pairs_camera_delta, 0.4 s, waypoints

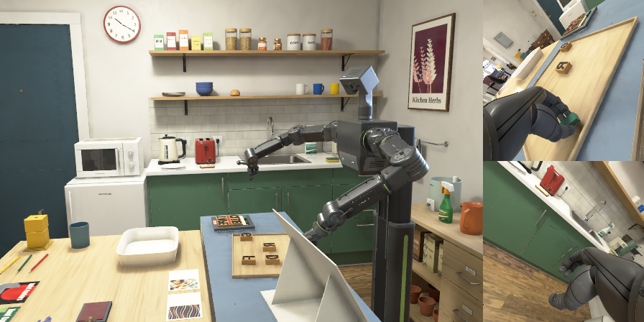R 59 107 2485, 3 95 30, 10 -30 95, 38, tips 13 14 104, 20 64 105, 5 64 105, -9 34 55, -18 33 50. L 236 346 1453, 2 99 17, 91 5 -40, 11, tips 13 -26 105, 20 -50 106, 5 -50 106, -8 -34 55, -18 -33 50. Base. Camera 610, -1 -99 -16

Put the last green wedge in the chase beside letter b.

R: position x=+0 y=+0 z=+0 grip=+1 thumb thumb_x=+0 thumb_y=-1 thumb_z=+0 index index_x=+0 index_y=+0 index_z=+0 middle middle_x=+0 middle_y=+0 middle_z=+0 ring ring_x=+0 ring_y=+0 ring_z=+0 little little_x=+0 little_y=+0 little_z=+0 | L: position x=-2 y=-30 z=-3 rotation rx=+0.0 ry=-0.5 rz=-0.1 grip=-11 thumb thumb_x=+2 thumb_y=-23 thumb_z=-10 index index_x=-2 index_y=+10 index_z=-5 middle middle_x=-1 middle_y=+9 middle_z=-6 ring ring_x=+0 ring_y=+0 ring_z=-3 little little_x=+0 little_y=+0 little_z=-2 | base forward=+0 left=+0 turn_left=+0.0
